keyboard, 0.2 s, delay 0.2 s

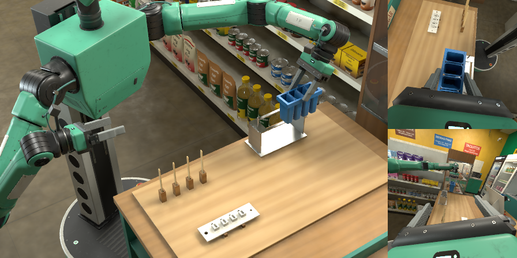R -271 939 1139, 88 7 47, 46 -38 -80, 110. L 279 1056 1409, -49 82 -29, -50 0 87, 58. Base. Camera 1316, -4 64 76, 100 5 0

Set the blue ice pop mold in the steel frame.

L> a20 f15 w17 x4
